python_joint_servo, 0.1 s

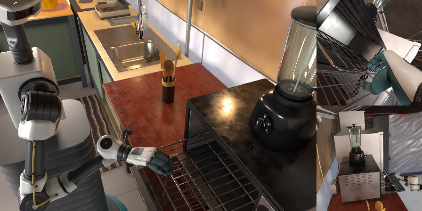R joints -25 15 131 -60 -56 69, 354 -378 125, 54 -51 -67, 49 -45 74, 41, tips 15 19 124, 19 75 125, 4 75 125, -13 76 122, -27 79 110. Torso joints 410. Camera 95 -920 886, 31 72 -62, 92 -40 0
arm.servo_j([-0.435, 0.255, 2.289, -1.050, -0.976, 1.197])
arm.gripper.move(0.041)
arm.move_thumb(0.015, 0.019, 0.124)
arm.move_index(0.019, 0.075, 0.125)
arm.move_middle(0.004, 0.075, 0.125)
arm.move_ring(-0.013, 0.076, 0.122)
arm.move_little(-0.027, 0.079, 0.110)
torso.move(0.410)

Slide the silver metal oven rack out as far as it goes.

arm.servo_j([-0.550, 0.204, 2.323, -1.231, -0.958, 1.328])
arm.gripper.move(0.045)
arm.move_thumb(0.015, 0.017, 0.125)
arm.move_index(0.021, 0.077, 0.125)
arm.move_middle(0.004, 0.076, 0.125)
arm.move_ring(-0.013, 0.077, 0.122)
